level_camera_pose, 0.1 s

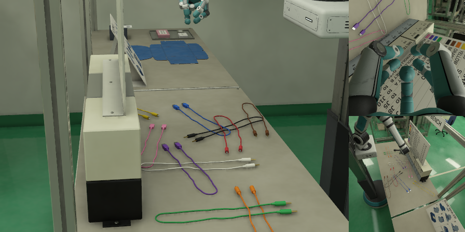R 50 288 1682, -15 65 -74, -85 -47 -23, 28, tips 0 -24 146, 23 -8 147, 12 16 147, 13 -17 94, -20 -7 147. Base. Camera 716, 0 35 94, 100 0 0
R512572670485565426415453477028t500500500i500500500m500500500r500500500l500500500 B500500500

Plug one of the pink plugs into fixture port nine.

R511577670475557422408460500028
